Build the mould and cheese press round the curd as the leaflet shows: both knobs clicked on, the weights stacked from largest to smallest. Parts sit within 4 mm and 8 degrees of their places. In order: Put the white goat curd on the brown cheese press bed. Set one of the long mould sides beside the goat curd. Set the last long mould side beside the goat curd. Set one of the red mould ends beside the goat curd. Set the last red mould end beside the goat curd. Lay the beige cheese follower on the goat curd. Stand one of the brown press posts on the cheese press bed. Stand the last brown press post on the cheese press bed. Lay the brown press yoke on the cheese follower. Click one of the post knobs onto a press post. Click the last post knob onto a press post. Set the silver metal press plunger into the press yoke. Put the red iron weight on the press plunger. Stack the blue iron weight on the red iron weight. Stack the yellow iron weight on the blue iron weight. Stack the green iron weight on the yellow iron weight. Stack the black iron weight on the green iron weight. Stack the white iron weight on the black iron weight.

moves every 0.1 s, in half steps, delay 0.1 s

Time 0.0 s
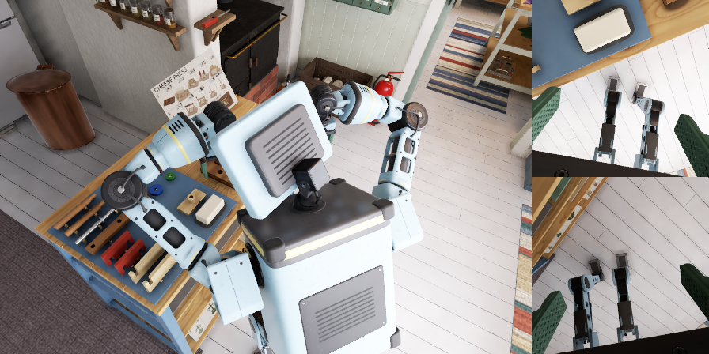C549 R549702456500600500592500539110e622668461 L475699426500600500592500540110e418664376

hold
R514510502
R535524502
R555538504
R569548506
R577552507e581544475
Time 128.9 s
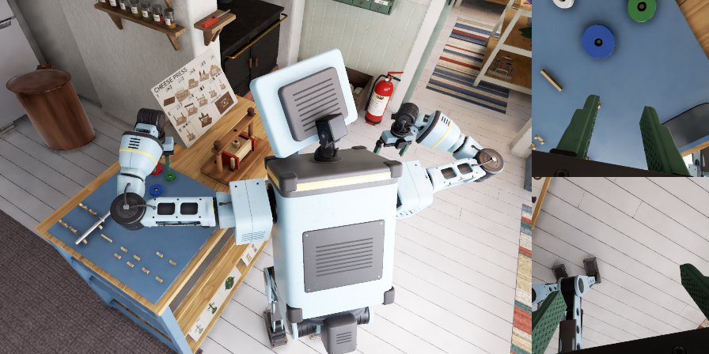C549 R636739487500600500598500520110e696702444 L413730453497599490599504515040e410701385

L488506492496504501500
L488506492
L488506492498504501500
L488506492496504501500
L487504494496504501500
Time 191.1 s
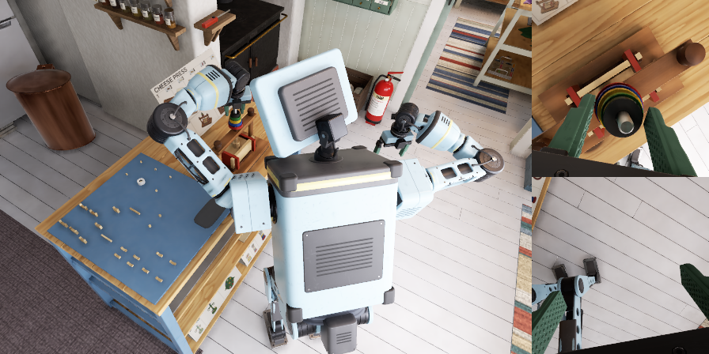C549 R636739487500600500598500520110e696702444 L476705508493595529596499526048e436654429

L492436498
L485438493
L465464485e483506480
L446494479
L432526475
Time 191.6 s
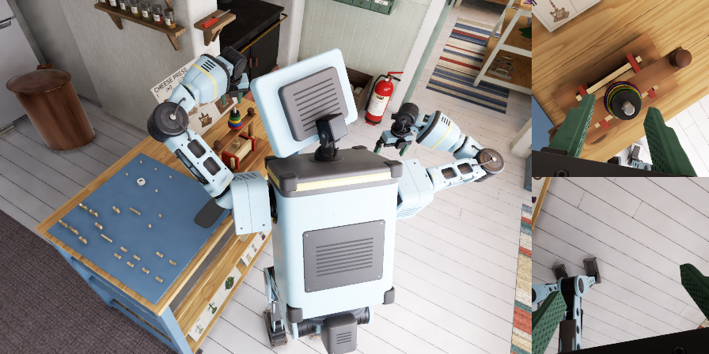C549 R636739487500600500598500520110e697702444 L470692506494595530596498526048e434653424

L429542472
L428552470
L424556468
L420558467
L420558467
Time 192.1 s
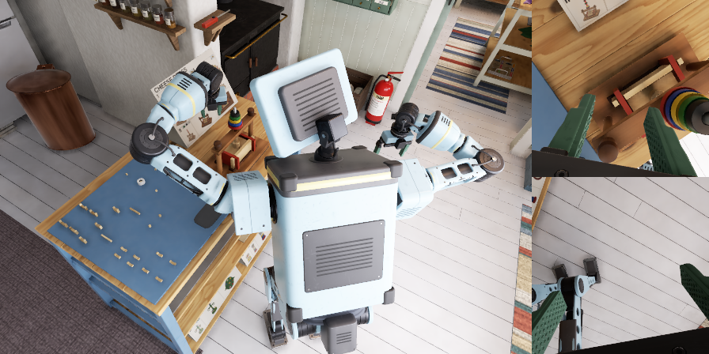C549 R636739487500600500598500520110e697702444 L451705498494595530596498526048e421666411

L422558468
L422556468500500500503e465568450
L422556468e470570453
L420558467499500502500
L420558467
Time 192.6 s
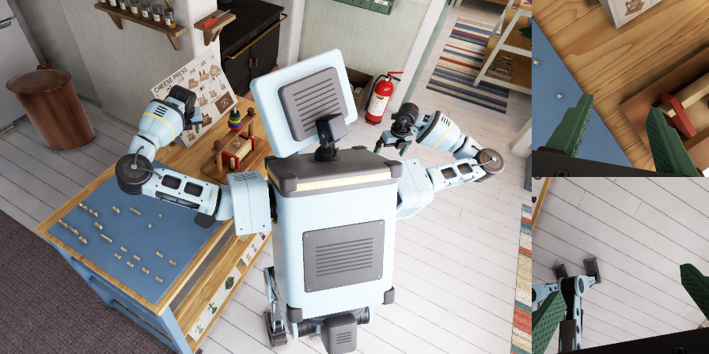C549 R636739487500600500598500520110e696702444 L429721488494595530597498526051e412684398

L420556467
L420556467
L422558468
L422558468
L420556467
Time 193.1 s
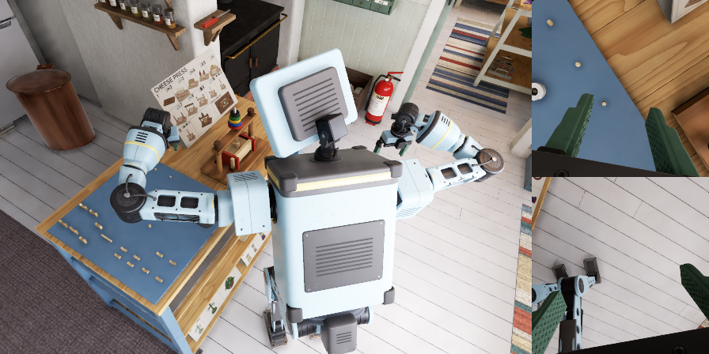C549 R636739487500600500598500520110e696702444 L408737479494595530597498526051e410700387

L422556468
L423556470
L431550473
L441544476
L453536482
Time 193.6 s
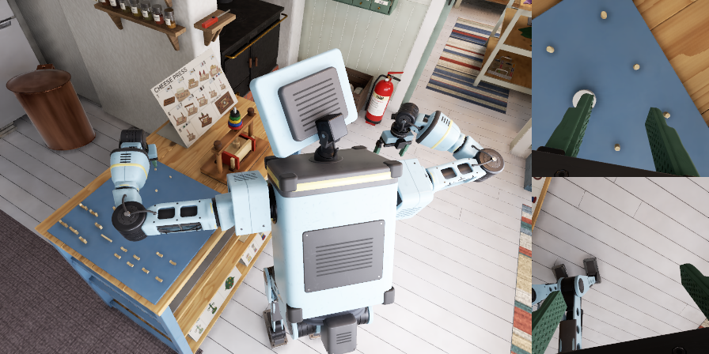C549 R636739487500600500598500520110e696702444 L387752471494595530597498526051e411710381

L465532485
L480526492
L492522498
L498512499
hold
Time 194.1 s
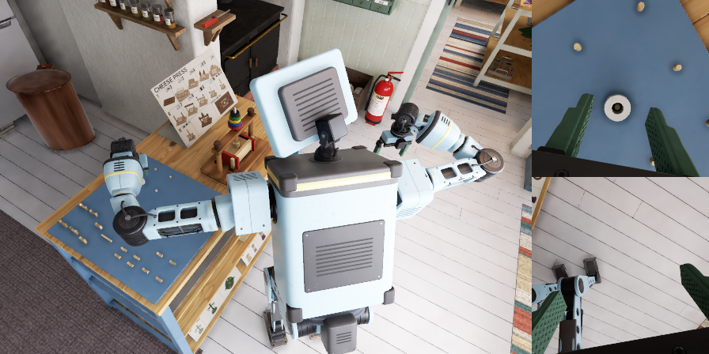C549 R636739487500600500598500520110e696702444 L381759468493595530597499526051e411711380

hold
hold
L500516500501498502500
L502532501
L502536499
